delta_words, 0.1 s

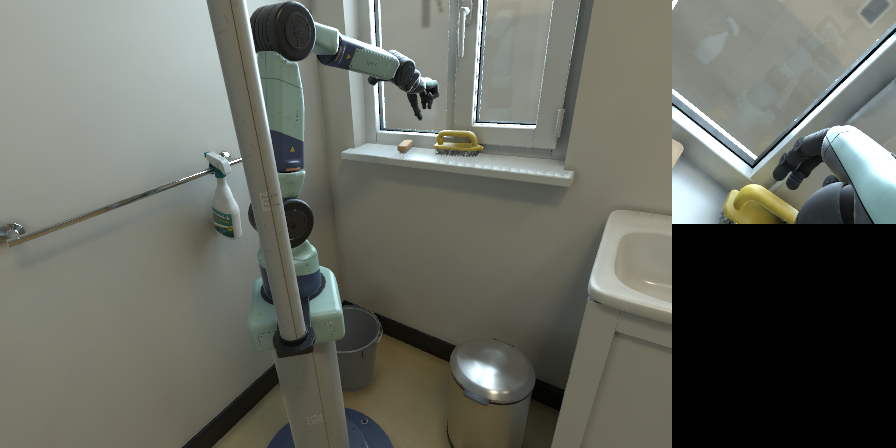R 258 228 1222, 27 92 29, 52 -40 76, 42, tips 15 18 125, 24 75 125, 6 75 125, -10 40 66, -22 39 59. Camera 1329, -5 44 90, 99 10 0

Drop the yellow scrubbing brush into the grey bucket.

R right 61 down 6 away 20 tipaway 1 tipright 2 close 1t500500500i500500500r500500500l500500500
